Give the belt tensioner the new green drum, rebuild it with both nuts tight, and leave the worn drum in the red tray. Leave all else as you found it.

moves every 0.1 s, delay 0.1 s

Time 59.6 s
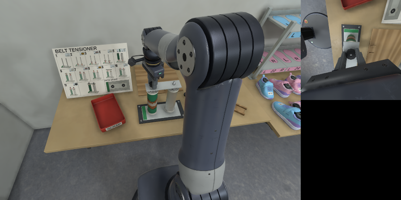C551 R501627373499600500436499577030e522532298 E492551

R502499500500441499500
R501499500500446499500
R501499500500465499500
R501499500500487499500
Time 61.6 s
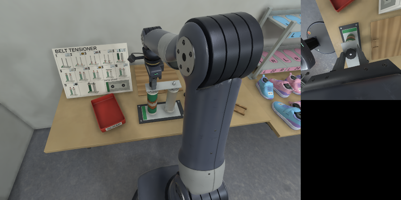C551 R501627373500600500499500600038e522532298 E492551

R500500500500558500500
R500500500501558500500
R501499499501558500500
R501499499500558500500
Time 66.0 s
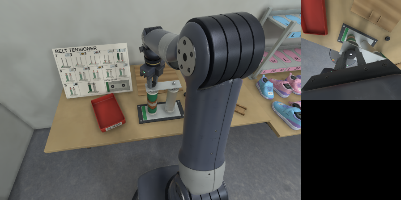C551 R501626373499600500548500588030e522532298 E492551

R501499499500441499500
R501499499500442499500
R501499499500441499500
R501499499500441499500
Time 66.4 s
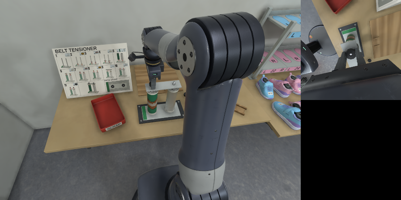C551 R501626373499600500464500593030e522532298 E492551

R501499499500441499500
R501499499500442499500
R501499499500442499500
R501499499500447499500
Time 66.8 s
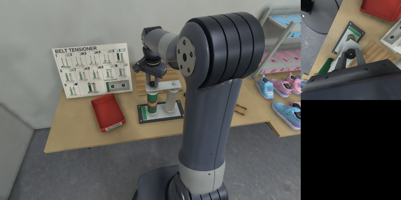C551 R501626373499600500406499533030e522532298 E492551

R501499499500465499500
R501499499500488499500
hold
hold
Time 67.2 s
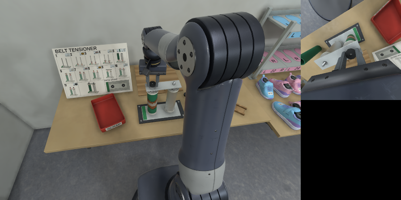C551 R501626373499600500400499502030e522532298 E492551

R501499499500500499510
R501499499500500500508
hold
hold
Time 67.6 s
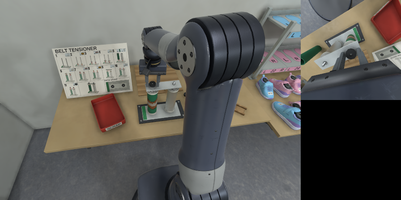C551 R501626373499600500400499502038e523532298 E492551

R501500500500504499500
R501500500500524499500
R500500499500546500500
R500499499501557500500
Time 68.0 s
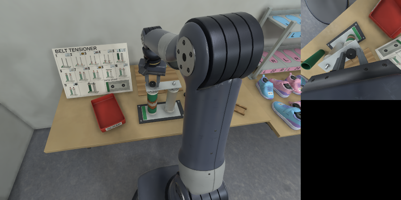C551 R501626373500600500407500537038e522533298 E492551

R501499499501557500500
R501499499501558500500
R501500500500559500500
R501500500500558500500
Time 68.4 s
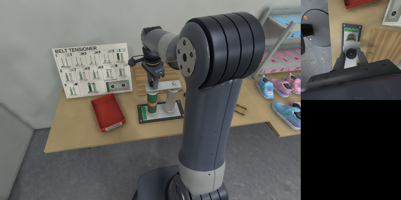C551 R501626373500600500467500594038e522532298 E492551

R501500500501559500500
R501499499501559500500
R500499499500558500500
R500499499500558500500
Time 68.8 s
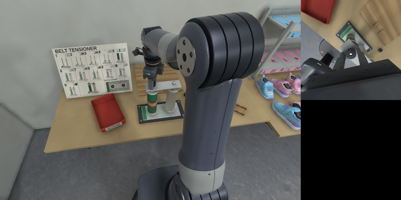C551 R501626373500600500551500586038e522532298 E492551

R501500499501559500500
R501500499501558500500
R501499500501558500500
R500499500501558500500
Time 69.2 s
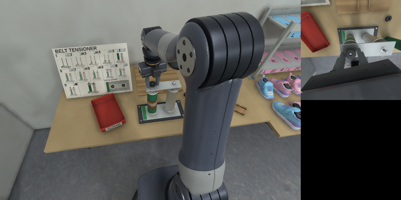C551 R501626373500600500599500516038e522532298 E492551

R500499499501559500500
R501500499500559501500
R501500500500559501500
R501500500501558500500
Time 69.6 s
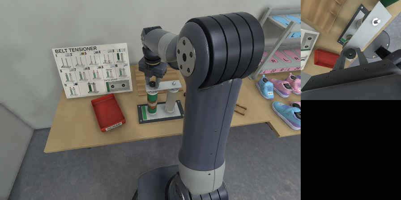C551 R501626373500600500576500434038e522533298 E492551

R500499499501558500500
R500499499501558500500
R501499500500557500500
R501500500500558500500
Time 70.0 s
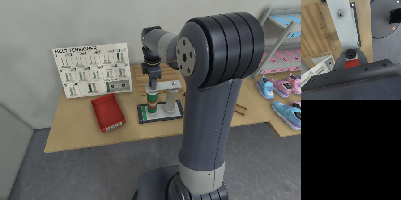C551 R501626373500600500500500400038e522533298 E492551

R501500499501559500500
R501499499501558500500
R501499499501553500500
R500500500500534500500
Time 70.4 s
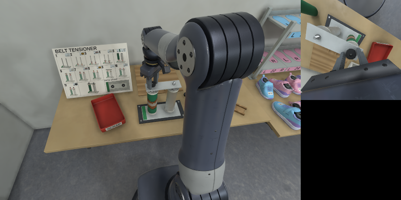C551 R501626373500600500425500434038e522532298 E492551

hold
R501499500500502500500
R501499499
R501499499500500500482
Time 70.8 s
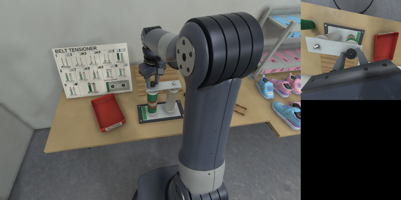C551 R501626373500600500418500443038e522533298 E492551

hold
hold
hold
R501500499500496500500
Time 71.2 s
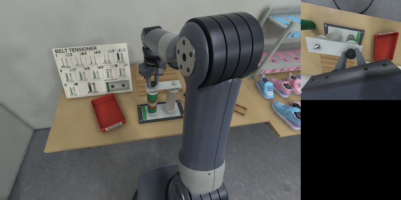C551 R501626373500600500418500443030e522533298 E492551

R501500499500476500500
R501500499500454500500
R501500499500443500500
R501500499499442500500
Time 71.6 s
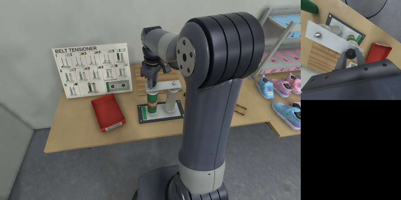C551 R501626373500600500461500408030e522532298 E492551

R501500499499442500500
R501500499499441500500
R501500499499442500500
R501500499499441500500
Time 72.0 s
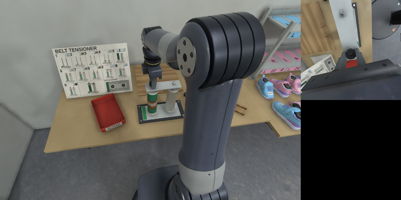C551 R501626373500600501544501410030e523532298 E492551

R501500499499441499500
R501499499499441499500
R501499499498442499500
R501499499499442499500
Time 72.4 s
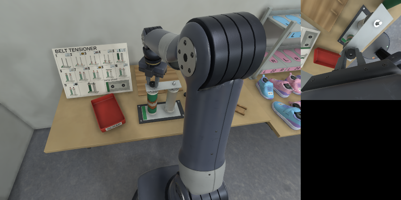C551 R501626374499600501597501477030e523532298 E492551

R501499499499442499500
R501499499499442499500
R501499499499442499500
R501499499500441499500
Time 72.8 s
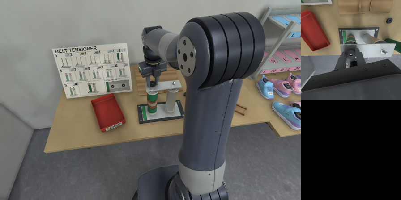C551 R501626374499600500580501560030e523532298 E492551

R501499499500442499500
R501499499500441499500
R502499499500441499500
R502499499500443499500
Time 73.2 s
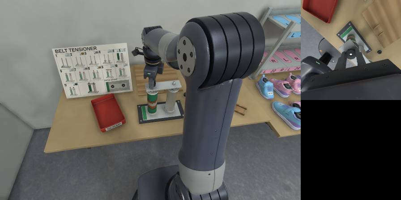C551 R501626373499600500507500600030e523532298 E492551

R502499499500441499500
R501499499500441499500
R501499499500442499500
R501499499500442499500
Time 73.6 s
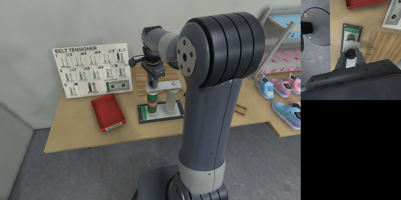C551 R501626373499600500428500570030e522532298 E492551

R501499499500441499500
R501499499500445500500
R501499500500467500500
R501499500500487499500
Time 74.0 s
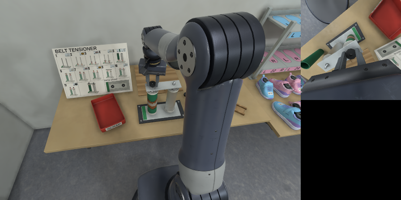C551 R501626373500600500400500504030e522532298 E492551

hold
hold
R501499500500500500510
R501499499500500500508
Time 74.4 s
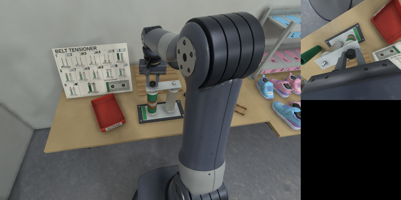C551 R501626373499600500400499502034e523532298 E492551

R501500499
hold
R501500500500504499500
R501499499500524500500
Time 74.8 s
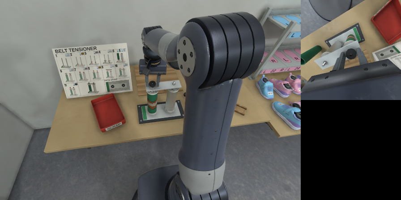C551 R501626373500600500400500505038e522532298 E492551

R500499499500546500500
R501499499501557500500
R501500500501559500500
R501500499500560500500
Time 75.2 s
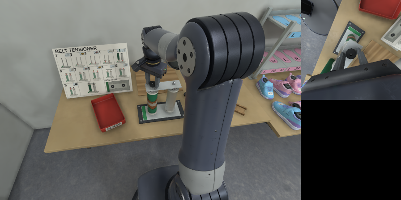C551 R501626373500600500432500573038e523532298 E492551

R500500500500558500500
R500499500501559500500
R501499499501560500500
R501499499500559500500
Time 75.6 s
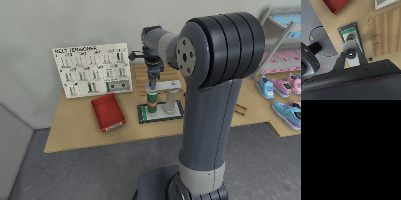C551 R501626373500600500512500599038e522532298 E492551

R501500500500559500500
R500500500500559500500
R501500499501559500500
R501499499501558500500
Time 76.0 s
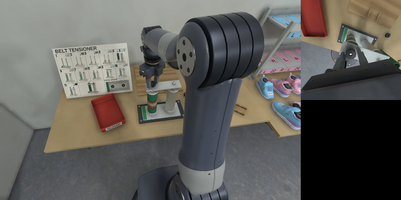C551 R501626373500600500585500553038e522532298 E492551

R501499499500558500500
R500499500500559500500
R500500500501558500500
R501500499501558500500
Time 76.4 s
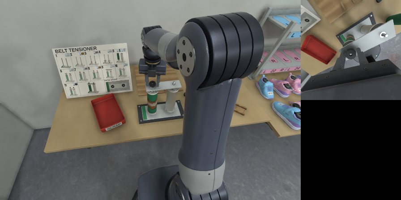C551 R501626374500600500595500469038e522532298 E492551

R501499499501559500500
R501499499501559500500
R500499499501555500500
R500500499500535500500
